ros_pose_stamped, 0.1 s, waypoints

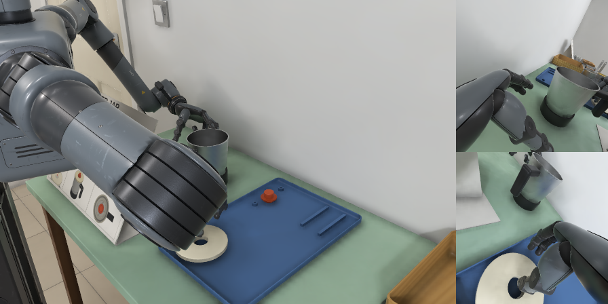R 344 -90 47, 0 0 -100, 66 75 0, 53, tips 17 12 124, 27 81 125, 6 81 125, -13 40 67. L 430 281 83, -28 -79 -55, -92 38 -8, 96, tips 17 13 122, 29 -106 123, 6 -107 125, -13 -40 66. Base. Camera 140 -845 618, 29 84 -45, 94 -35 -4
right_pose: {position: {x: 0.3444, y: -0.0902, z: 0.0470}, orientation: {x: -0.353, y: -0.936, z: -0.002, w: 0.001}}
right_gripper: {position: 0.0527}
right_thumb: {thumb_x: 0.0168, thumb_y: 0.0122, thumb_z: 0.1236}
right_index: {index_x: 0.0267, index_y: 0.0813, index_z: 0.1251}
right_middle: {middle_x: 0.0056, middle_y: 0.0815, middle_z: 0.1246}
right_ring: {ring_x: -0.0131, ring_y: 0.0403, ring_z: 0.0671}
left_pose: {position: {x: 0.4302, y: 0.2807, z: 0.0833}, orientation: {x: 0.473, y: -0.742, z: 0.293, w: 0.373}}
left_gripper: {position: 0.0960}
left_thumb: {thumb_x: 0.0170, thumb_y: 0.0133, thumb_z: 0.1216}
left_index: {index_x: 0.0291, index_y: -0.1059, index_z: 0.1231}
left_middle: {middle_x: 0.0056, middle_y: -0.1068, middle_z: 0.1248}
left_ring: {ring_x: -0.0131, ring_y: -0.0399, ring_z: 0.0661}
base: {forward: 0.0000, left: 0.0000, turn_left: 0.000}

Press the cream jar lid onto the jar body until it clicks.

right_pose: {position: {x: 0.3448, y: -0.0901, z: 0.0365}, orientation: {x: -0.353, y: -0.936, z: -0.002, w: 0.000}}
right_gripper: {position: 0.0525}
right_thumb: {thumb_x: 0.0169, thumb_y: 0.0119, thumb_z: 0.1236}
right_index: {index_x: 0.0269, index_y: 0.0813, index_z: 0.1250}
right_middle: {middle_x: 0.0056, middle_y: 0.0812, middle_z: 0.1245}
right_ring: {ring_x: -0.0130, ring_y: 0.0400, ring_z: 0.0675}
left_pose: {position: {x: 0.4301, y: 0.2807, z: 0.0834}, orientation: {x: 0.471, y: -0.746, z: 0.294, w: 0.368}}
left_thumb: {thumb_x: 0.0171, thumb_y: 0.0140, thumb_z: 0.1218}
left_index: {index_x: 0.0291, index_y: -0.1054, index_z: 0.1233}
left_middle: {middle_x: 0.0056, middle_y: -0.1070, middle_z: 0.1248}
left_ring: {ring_x: -0.0133, ring_y: -0.0398, ring_z: 0.0662}
base: {forward: 0.0001, left: 0.0000, turn_left: 0.001}
